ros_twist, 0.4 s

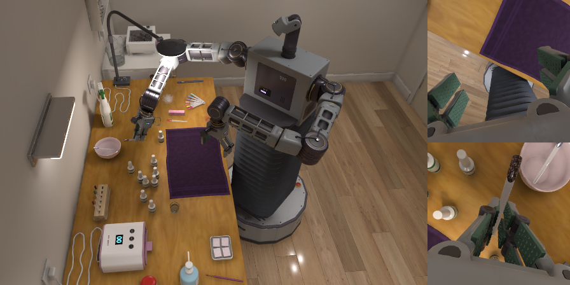R 592 -466 880, 33 -14 -93, -35 -94 2, 10. L 507 -30 1029, 0 0 -100, 0 -100 0, 112. Camera 1431 657 2219, -56 -43 -71, -63 77 3

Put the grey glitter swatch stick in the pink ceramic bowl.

right_twist: {linear: {x: 0.169, y: -0.200, z: 0.012}, angular: {x: -0.12, y: -0.36, z: -0.21}}
right_gripper: {position: 0.006}
left_twist: {linear: {x: 0.000, y: 0.000, z: 0.000}, angular: {x: 0.00, y: 0.00, z: 0.00}}
left_gripper: {position: 0.112}
